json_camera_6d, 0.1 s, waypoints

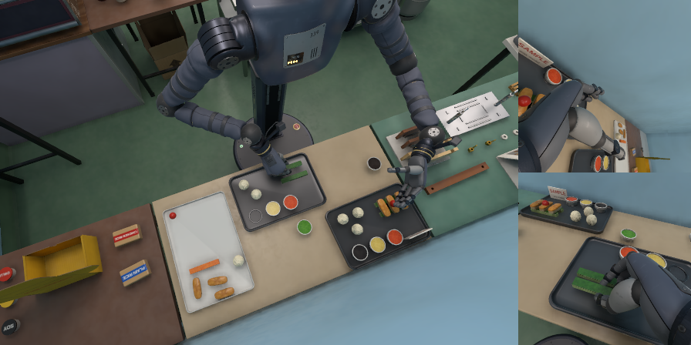R 112 -22 1047, 48 11 87, 33 90 -30, 5, tips 15 32 125, 15 60 126, 7 45 64, -10 42 57, -22 42 52. L 432 47 840, -92 35 -20, -34 -94 -7, 96, tips 15 12 123, 21 -106 124, 4 -106 125, -13 -107 122, -28 -104 102. Base. Camera 1041, -1 -31 -95
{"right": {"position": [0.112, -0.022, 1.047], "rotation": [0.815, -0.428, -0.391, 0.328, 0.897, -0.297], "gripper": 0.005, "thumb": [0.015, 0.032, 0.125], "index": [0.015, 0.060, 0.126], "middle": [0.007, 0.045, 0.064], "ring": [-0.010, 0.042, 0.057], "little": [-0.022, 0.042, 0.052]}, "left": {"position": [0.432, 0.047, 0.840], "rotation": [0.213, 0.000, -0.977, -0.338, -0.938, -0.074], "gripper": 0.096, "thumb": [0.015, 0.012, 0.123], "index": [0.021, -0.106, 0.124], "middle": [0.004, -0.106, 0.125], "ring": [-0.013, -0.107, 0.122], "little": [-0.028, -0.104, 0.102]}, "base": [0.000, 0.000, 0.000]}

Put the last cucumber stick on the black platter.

{"right": {"position": [0.122, -0.021, 1.065], "rotation": [0.809, -0.438, -0.392, 0.342, 0.893, -0.292], "gripper": 0.000, "thumb": [0.016, 0.041, 0.123], "index": [0.016, 0.053, 0.123], "middle": [0.007, 0.045, 0.064], "ring": [-0.010, 0.042, 0.057], "little": [-0.021, 0.041, 0.053]}, "left": {"position": [0.432, 0.047, 0.840], "rotation": [0.212, 0.000, -0.977, -0.339, -0.938, -0.073], "gripper": 0.096, "thumb": [0.015, 0.012, 0.123], "index": [0.021, -0.106, 0.124], "middle": [0.004, -0.106, 0.125], "ring": [-0.013, -0.107, 0.122], "little": [-0.028, -0.104, 0.102]}, "base": [0.000, 0.000, 0.000]}
